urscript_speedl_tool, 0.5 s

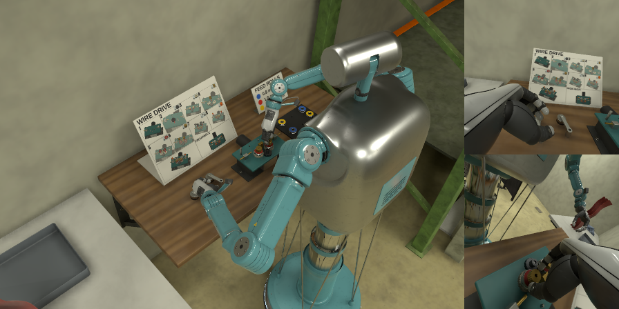R 153 1341 1335, 0 100 1, -44 1 -90, 17, tips 15 25 124, 15 69 125, 6 44 72. L -76 1304 1057, 34 67 66, 89 0 -46, 22, tips 15 -29 125, 24 -66 126, 6 -65 126. Base. Camera 1461, 0 73 68, 100 0 0

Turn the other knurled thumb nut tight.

speedl(in_tool([0.001, 0.001, 0.004, -0.02, -0.01, -0.99]), a=5) # right
rq_move(212) # right
set_thumb([0.000, 0.000, 0.000]) # right
set_index([0.000, 0.000, 0.000]) # right
set_middle([0.000, 0.000, 0.003]) # right
speedl(in_tool([0.000, 0.000, 0.000, 0.00, 0.00, 0.00]), a=5) # left
rq_move(196) # left
set_thumb([0.000, 0.000, 0.000]) # left
set_index([0.000, 0.000, 0.000]) # left
set_middle([0.000, 0.000, 0.000]) # left
set_base([0.000, 0.000, 0.000])
